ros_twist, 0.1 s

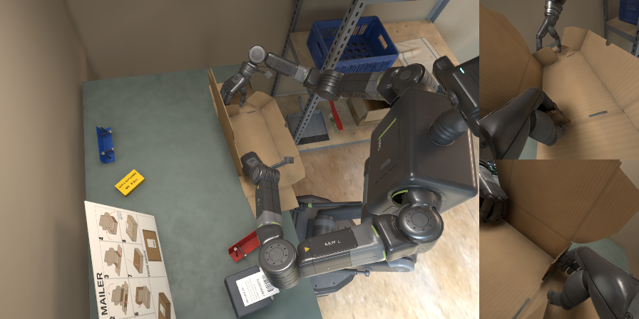R 543 -274 839, -9 27 -96, 69 71 14, 48, tips 15 16 124, 21 78 125, 4 79 125, -12 79 122, -27 81 109. L 403 -31 817, -12 -14 -98, -68 73 -2, 0, tips 12 -30 123, 20 -42 122, 4 -45 124, -13 -49 121, -25 -51 110. Base. Camera 429 549 1960, 3 -47 -88, -97 -23 9

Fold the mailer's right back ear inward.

right_twist: {linear: {x: -0.056, y: 0.145, z: -0.023}, angular: {x: 0.22, y: 0.07, z: -0.44}}
right_gripper: {position: 0.048}
right_thumb: {thumb_x: 0.000, thumb_y: 0.000, thumb_z: 0.000}
right_index: {index_x: 0.000, index_y: 0.000, index_z: 0.000}
right_middle: {middle_x: 0.000, middle_y: 0.000, middle_z: 0.000}
right_ring: {ring_x: 0.000, ring_y: 0.000, ring_z: 0.000}
right_little: {little_x: 0.000, little_y: 0.000, little_z: 0.000}
left_twist: {linear: {x: 0.000, y: 0.000, z: 0.000}, angular: {x: 0.00, y: 0.00, z: 0.00}}
left_gripper: {position: 0.000}
left_thumb: {thumb_x: 0.000, thumb_y: 0.000, thumb_z: 0.000}
left_index: {index_x: 0.000, index_y: 0.000, index_z: 0.000}
left_middle: {middle_x: 0.000, middle_y: 0.000, middle_z: 0.000}
left_ring: {ring_x: 0.000, ring_y: 0.000, ring_z: 0.000}
left_little: {little_x: 0.000, little_y: 0.000, little_z: 0.000}
cmd_vel: {linear: {x: 0.000, y: 0.000}, angular: {z: 0.00}}
